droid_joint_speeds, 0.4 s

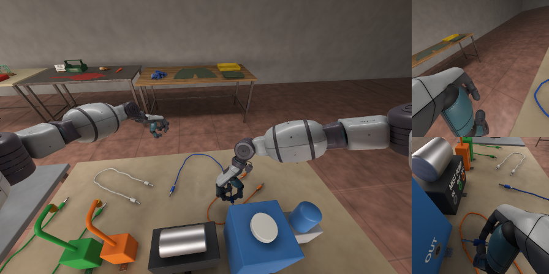R joints 96 50 -119 112 104 -52 -17, 433 -164 895, -46 -24 -85, 19 91 -36, 2, tips 24 41 133, 27 71 136, 9 56 79. L joints 86 36 -93 63 107 -41 -12, 862 175 958, -13 -21 -97, -84 54 0, 13, tips 24 -34 133, 26 -82 135, 9 -54 92. Torso joints 558. Base. Camera 126 -10 1547, 75 -9 -65, -11 -99 0

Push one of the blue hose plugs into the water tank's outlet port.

[-0.03, 0.03, -0.05, 0.07, -0.11, -0.05, -0.04, 1.00, 0.000, -0.007, 0.004, 0.000, 0.005, 0.003, 0.000, 0.000, 0.000, 0.00, 0.00, 0.00, -0.01, 0.00, 0.00, -0.01, 0.89, 0.000, 0.000, 0.000, 0.000, 0.000, 0.000, 0.000, 0.000, 0.000, 0.000, 0.000, 0.000, 0.000]
